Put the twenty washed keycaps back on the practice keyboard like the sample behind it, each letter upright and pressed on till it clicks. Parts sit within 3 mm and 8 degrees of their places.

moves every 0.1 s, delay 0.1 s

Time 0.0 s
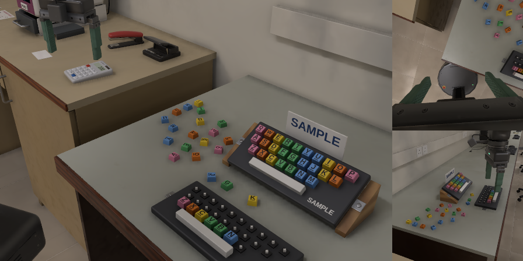C532 R429593477500600500594500465110e390491405

hold
B505501500
B518504500
R500500501 B534508500
B544511500
B545512500
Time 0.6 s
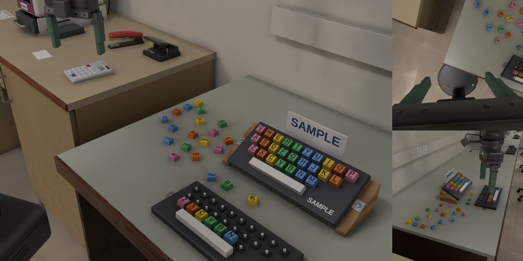C532 R430593486500600500594500465110e391491412

B537510500
B522505500
hold
hold
hold
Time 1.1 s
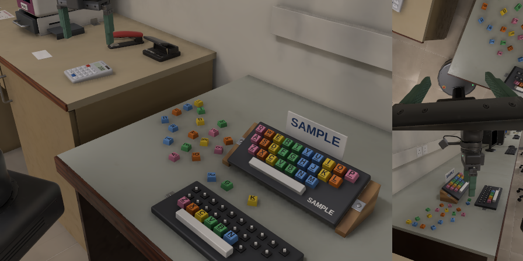C532 R431593500500600500594500465110e393491427

hold
hold
hold
hold
R507500501500497500460
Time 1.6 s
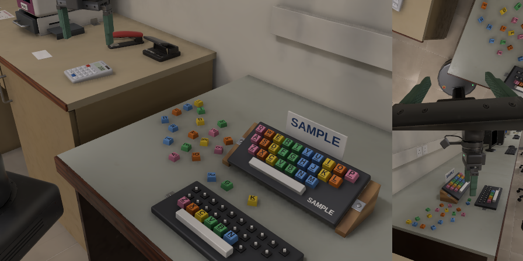C532 R431593500500600500594500465110e393491428

R517502502500492500460
R530506504500486500460
R541511504500481500500
R551519503500476500460
R555526500500473500460
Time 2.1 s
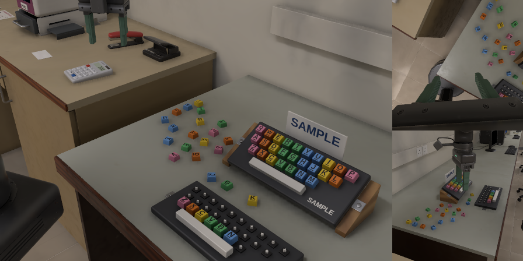C532 R446597502499600500599501488060e398493434

R555531497500472499500
R553534494501472499500
R550537491501472499500
R548540489500471499500
R546541488500471499500
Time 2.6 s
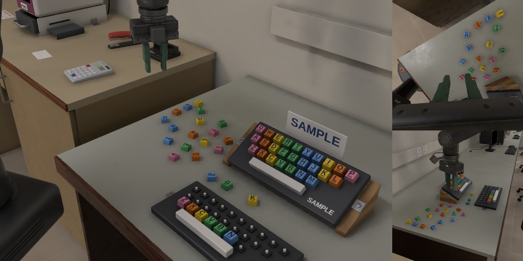C532 R475615500499600500592501539030e416501449

R544543487500471499500
R543544485501472499500
R541545483500472499500
R539545482500471499500
R537545482500472500500
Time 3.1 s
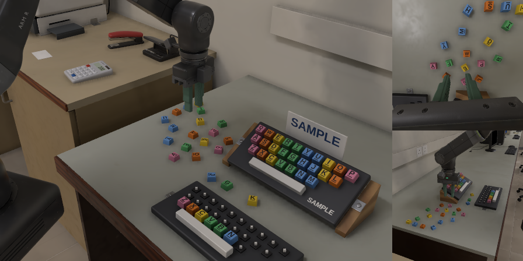C532 R500641491500600500555500583030e442518459

R532541483500475500500
R525534485501479499500
R516523489501486499500
R509513494500492499500
R504505497500496499500
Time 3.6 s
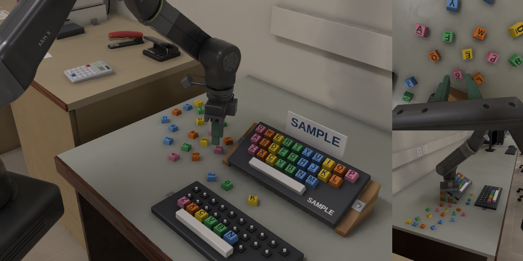C532 R513657485499600500526500596030e454529461

hold
hold
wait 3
R498499499
hold
R498498500
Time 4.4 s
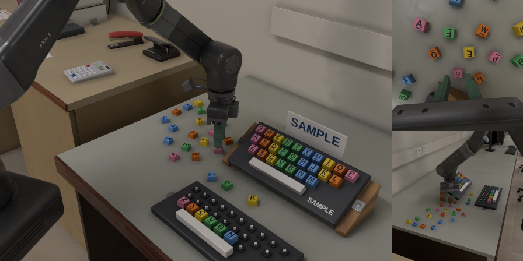C532 R513658485500600500524500597030e455530461

hold
hold
hold
R500508499
R500515500
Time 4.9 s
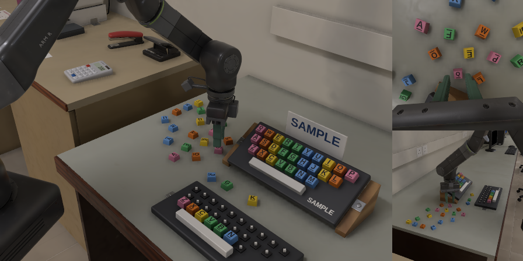C532 R513658485500600500524500597030e455530461

R500515500
R499510500
R499506500
R499503500
hold
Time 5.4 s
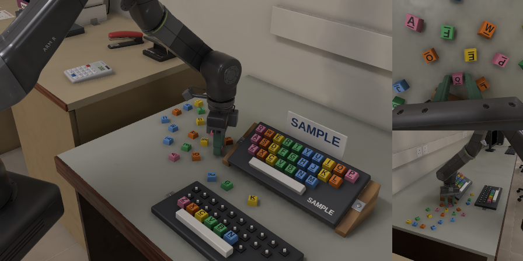C532 R513664485500600500524500597030e458535463

hold
R499499499500500500470
hold
hold
R499499500
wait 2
